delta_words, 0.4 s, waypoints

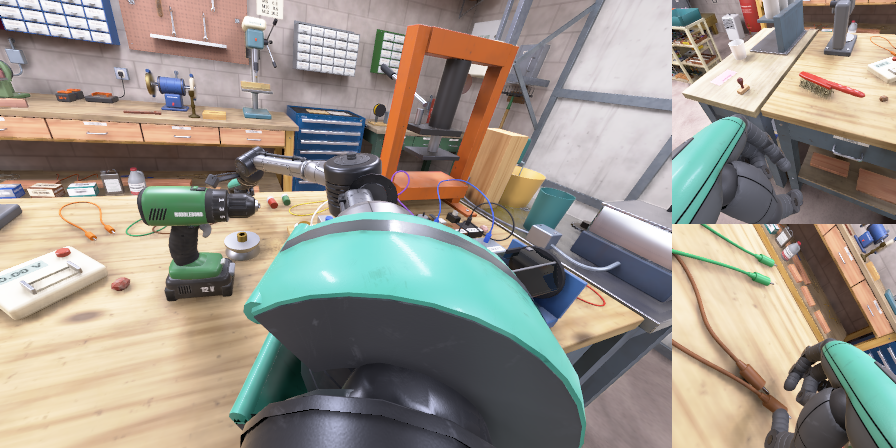R -242 408 739, 12 98 14, -68 -3 73, 11, tips 17 29 106, 18 65 108, 6 44 74, -10 40 66, -22 39 60. L -422 142 -315, 23 88 41, 88 0 -48, 11, tips 15 -28 124, 15 -65 125, 6 -43 74, -10 -40 66, -21 -39 60. Base. Head -80 29. Camera 425, 6 50 87, 99 -12 0

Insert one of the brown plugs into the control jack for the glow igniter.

R right 3 down 26 away 2 tipaway 0 open 1t500501500i500500500m501500500r500500500l500500500 L right 0t500500500i499501500m500500500r500500499l500500500 B500500500 E500500
